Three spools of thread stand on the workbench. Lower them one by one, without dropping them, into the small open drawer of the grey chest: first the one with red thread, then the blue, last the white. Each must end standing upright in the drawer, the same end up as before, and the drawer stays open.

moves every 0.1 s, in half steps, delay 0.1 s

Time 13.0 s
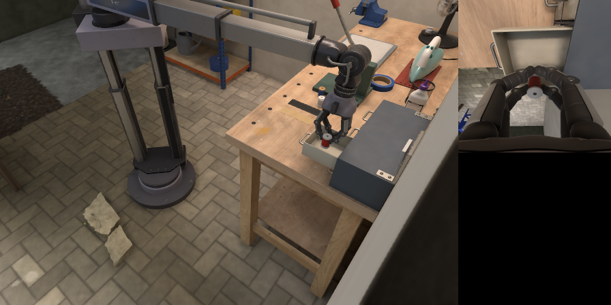C545 R574663430491599489577500436000t518494646i518507646m482515646r482485646e559602451

hold
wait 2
R500508500e498508499
R500526500e498526499
R500542500e498540499
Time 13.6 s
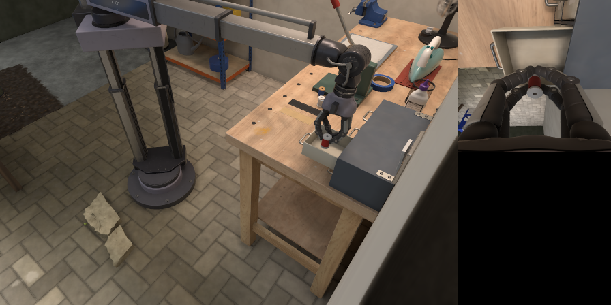C545 R574664430491599489577500436000t518494646i518507646m482515646r482485646e559604451

R500550500e498544499
R500548500e498544499
R500542500e500542500
R500528500e500528500
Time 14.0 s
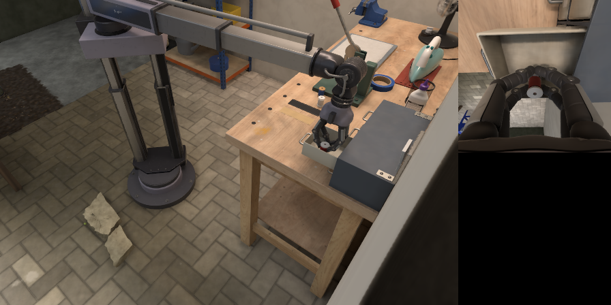C545 R574674430491599489577500436000t518494646i518507646m482515646r482485646e559614451

hold
hold
hold
hold
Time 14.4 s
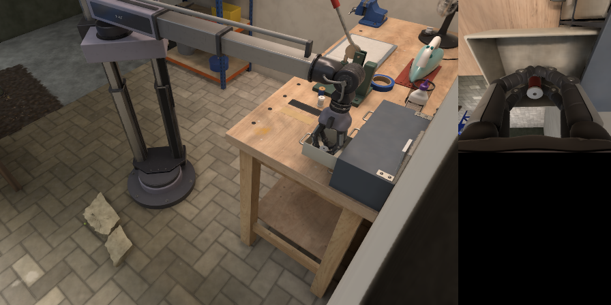C545 R574677430491599489577500436000t518494646i518507646m482514646r482485646e559616451

hold
Rt500501499i500498499m500496499r500504499
Rt500494500i500505500m500500499r500500499
Rt500486501i500513501m500506500r500494500
Rt500484501i500515501m500508500r500492500
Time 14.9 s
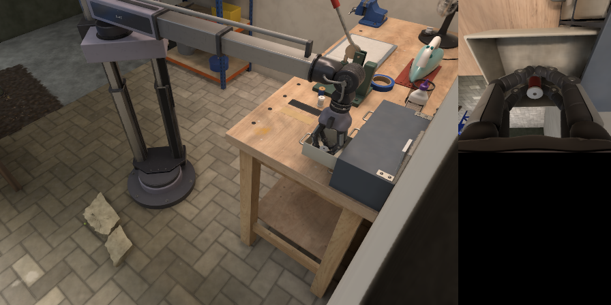C545 R574676430491599489577500436008t518487646i518512646m482516646r482484646e559616451

Rm500507500r500493500
Rm500504500r500496500
hold
hold
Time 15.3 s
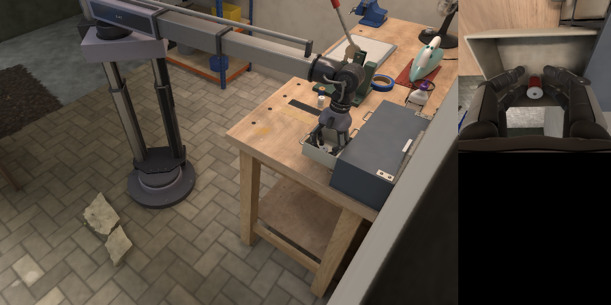C545 R574676430491599489577500436030t518477647i518523647m482523646r482477646e559616451

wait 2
R500496500
R500484500e500484500
R500468500e500468500
R500454500e500460500
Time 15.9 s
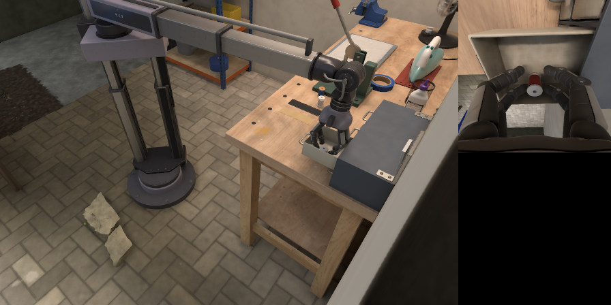C545 R574673430491599489577500436030t518477647i518523647m482523646r482477646e559612451

R500450500e500456500
R500456500e498456499
R500468500e498468499
hold
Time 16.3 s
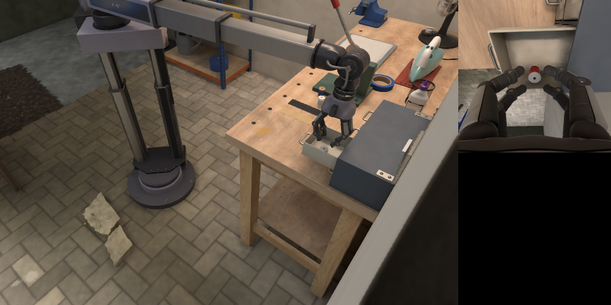C545 R574664430491599489577500436030t518477647i518523647m482523646r482477646e559603451

hold
R506504528503500497500t500499500i500501500m500501500r500499500
R513502559509500493500t500497500i500504500m500504500r500497500
R518502585513500490500m500503500
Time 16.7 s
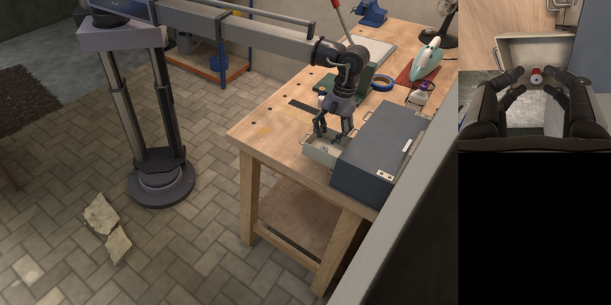C545 R575664436494600492577500436033t518475647i518524647m482524646r482476646e558603455

R521502594513500490500
R523502599513500488500i500501500
R521500599513500488500r500499500
R521498603515500489500
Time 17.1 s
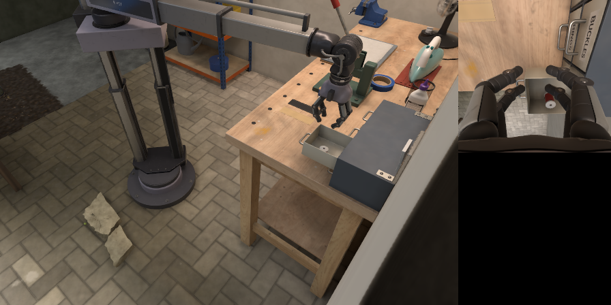C545 R580665458502600502577500436037t518474647i518527647m482526646r482474646e558603470

R522496601515500489500
R522496601513500488500
R521496599513500488500
R522494601516500487500
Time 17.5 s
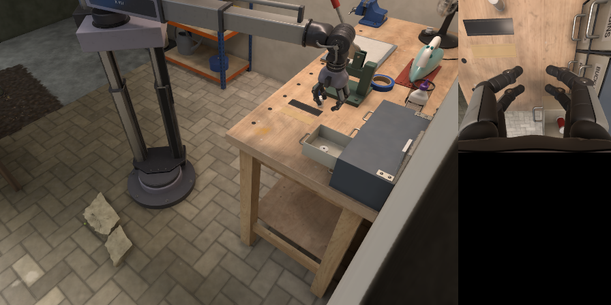C545 R585664480510599512577500436037t518474647i518527647m482526646r482474646e557603485

R523492599516500487500
R522490601515500489500
R522488601515500489500
R523488599513500488500
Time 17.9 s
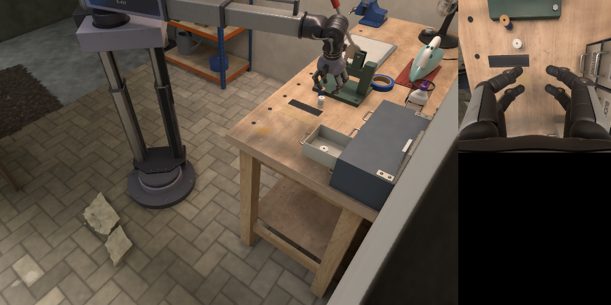C545 R590662503519595523577500436037t518474647i518527647m482526646r482474646e556603499

R522486601513500488500
R522484601513500488500
R522484601515500489500
R521486594515500489500
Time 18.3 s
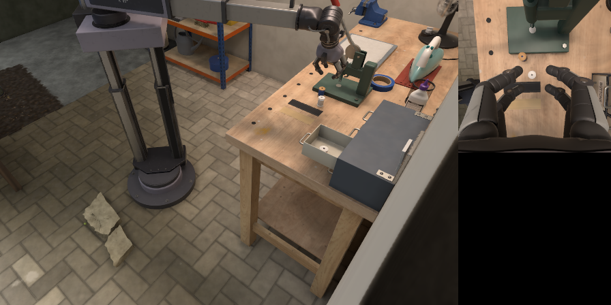C545 R596658526527591533577500436037t518474647i518527647m482526646r482474646e555603515

R517486582513500490500
R513488563510500491500
R510490545507500494500
R504494521
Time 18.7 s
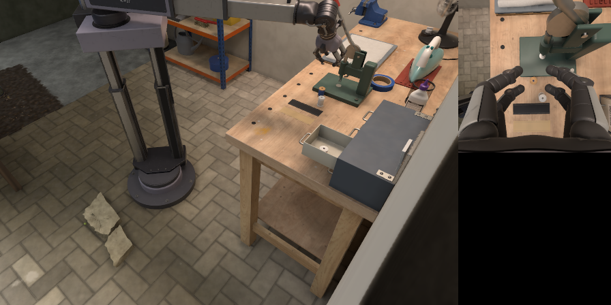C545 R599656540533586539576500436037t518474647i518527647m482526646r482474646e555603524

R501498507
hold
hold
hold
R500508500e501508498
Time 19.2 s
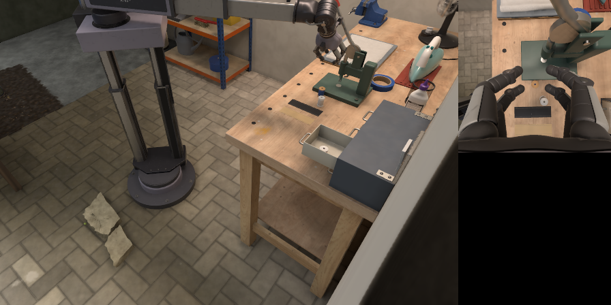C545 R599656541533586539576500436037t518474647i518527647m482526646r482474646e555603525

R500522500e501522498
R500536500e501536498
R501548498e504542501
R500558500e505544504
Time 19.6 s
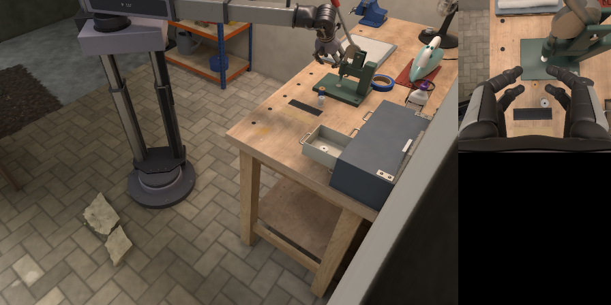C545 R599663541533586539576500436037t518474647i518527647m482526646r482473646e555610525

R500558500e505544504
R500554500e502542501
R500552500e500542500
R500552500e500544500
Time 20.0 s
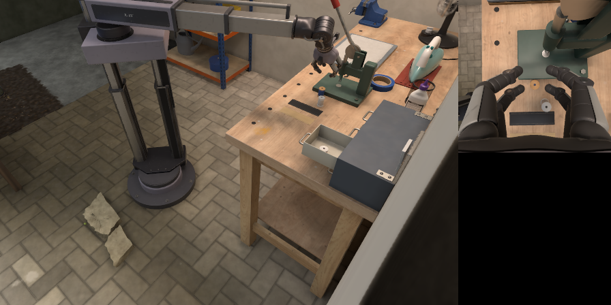C545 R599673541532587538576500436037t518474647i518527647m482526646r482474646e556620526

R500550500e501542498
R500552500e501542498
R500548500e499542497
R500538500e496542494
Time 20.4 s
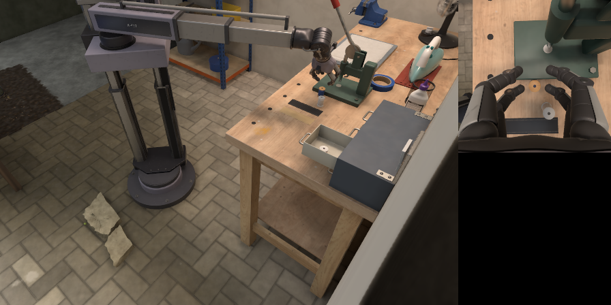C545 R599683541532586538576500436037t518474647i518527647m482526646r482473646e555630525

Re496524494
R500504500
hold
hold
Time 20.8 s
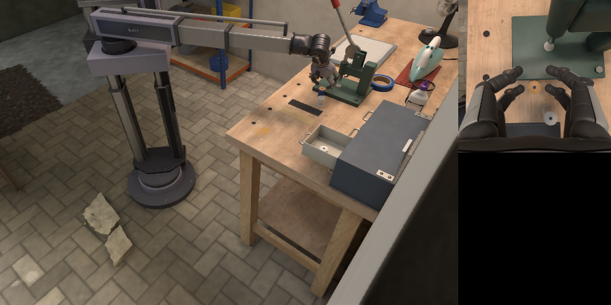C545 R599685541533586539576500436037t518474647i518527647m482526646r482474646e555633525

hold
R500502500
R500514500e501514498
R500528500e501528498
R500536500e500536500
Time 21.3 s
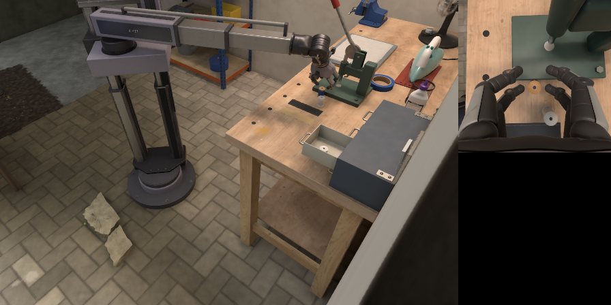C545 R599687541533586539576500436037t518474647i518527647m482526646r482473646e555636525

R500532500e500532500
R500516500e501518498
hold
hold
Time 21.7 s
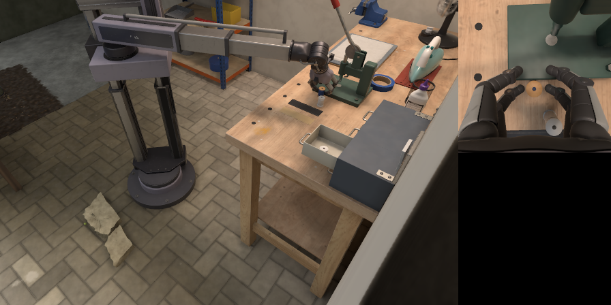C545 R599693541533586539576500436037t518474647i518527647m482526646r482474646e555640525

Rt500505500i500495500m500496500r500504500
Rt500506500
Rt500506500i500495500m500496500r500504500
Rt500506500i500495500m500496500r500504500
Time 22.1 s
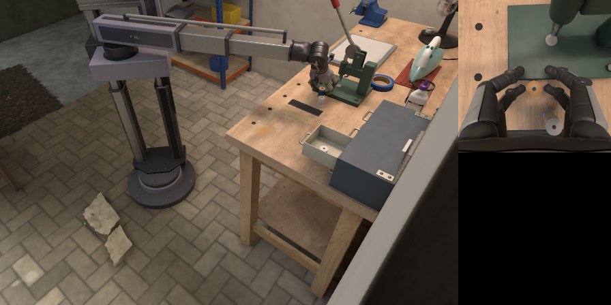C545 R599692541533586539576500436028t518479647i518523647m482523646r482477646e555640525

Rt500506500i500495500m500496500r500504500
Rt500506500i500495500m500496500r500504500
Rt500506500i500494500m500496500r500504500
Rt500505500i500494500m500496500r500504500
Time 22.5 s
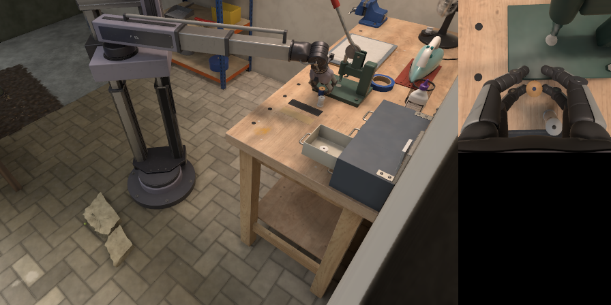C545 R599692541533586539576500436015t518486647i518517647m482518646r482481646e555640525

Rt500506500i500494500m500496500r500504500
Rt500506500i500494500m500496500r500504500
Rt500506500i500494500m500495500r500505500
Ri500494500m500501500r500499500
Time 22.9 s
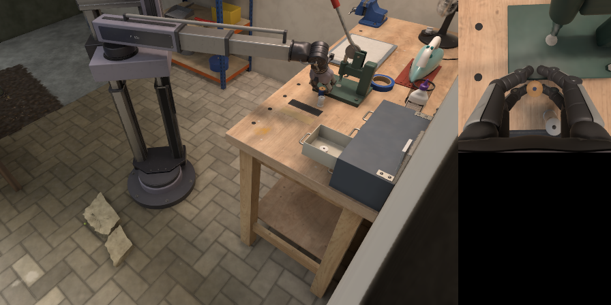C545 R599692541533586539576500436000t518494647i518510647m482515647r482485647e555640525

Rt500502499i500497499m500497499r500503499
Rt500503498i500495497m500494498r500506498
Rm500494498
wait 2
R500498500
R500490500e500490500
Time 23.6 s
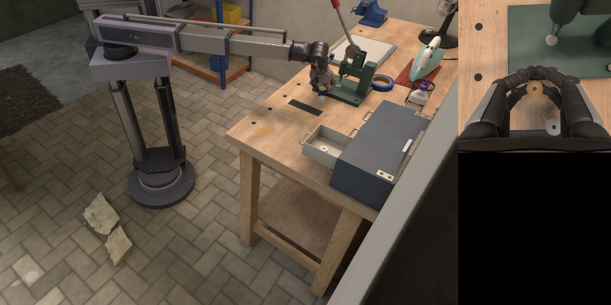C545 R599692541533586539576500436000t518495647i518508646m482514647r482485647e555640525

R500478500e500478500
R500464500e501466498
R500452500e497458497
R500442500e494456493
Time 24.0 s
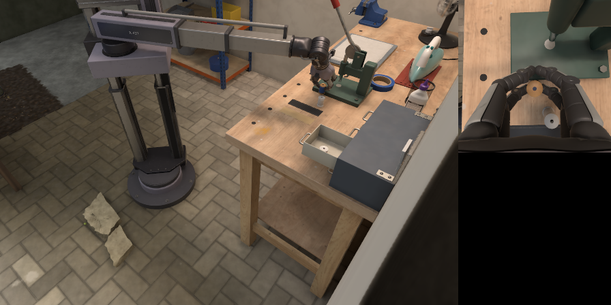C545 R599685541533585540576500436000t518495647i518508646m482514647r482485647e555633525

R500444500i500496498e496456494
R500444500e497456497
R500450500e500458500
R500448500e500456500
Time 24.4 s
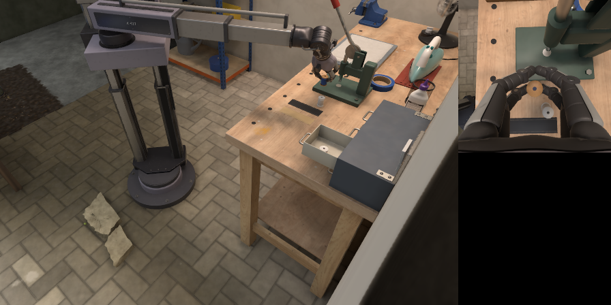C545 R599675541534585541576500436000t518495646i518508646m482514647r482485647e554622524

R500448500e499458497
R500448500e499456497
R500448500e498456499
R500448500e500456500
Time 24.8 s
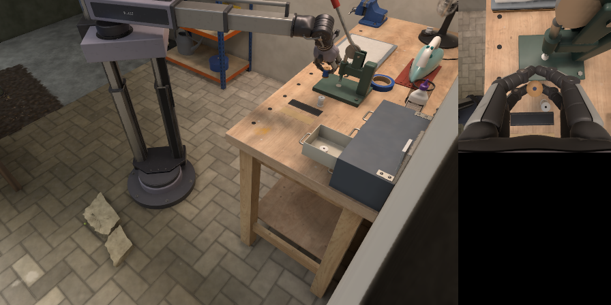C545 R599665541534585541576500436000t518495646i518508646m482514647r482485647e554613524

R500452500t500502498i500496498e500458500
R500460500e503458503
R500472500t500502499e503470503
hold
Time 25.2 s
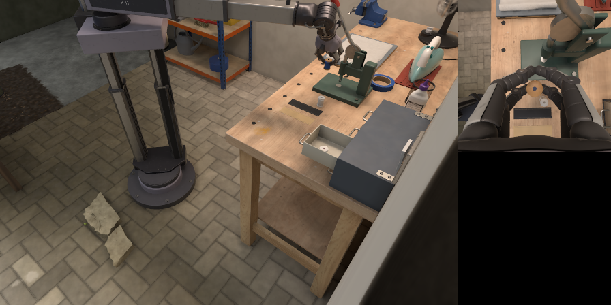C545 R599656541533586539577500436000t518495646i518508646m482514647r482485647e555604525

Ri500497499
hold
hold
R500500496
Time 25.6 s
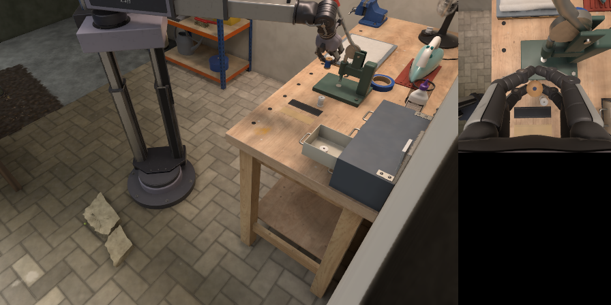C545 R599656541533586539576500436000t518495646i518508646m482514647r482485647e555604525

R494500472
R487500441
R483500414
R480500398
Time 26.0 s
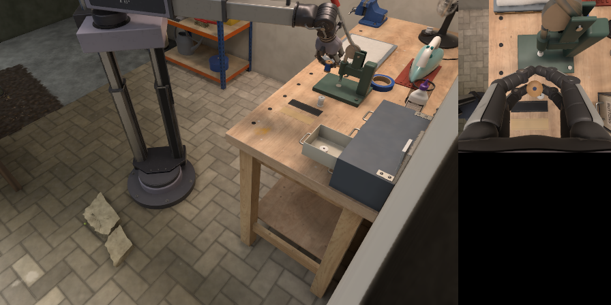C545 R597656530533586539576500436000t518495646i518508646m482514647r482485647e553604515

R479500390
R480500393
R480500393
R480500393
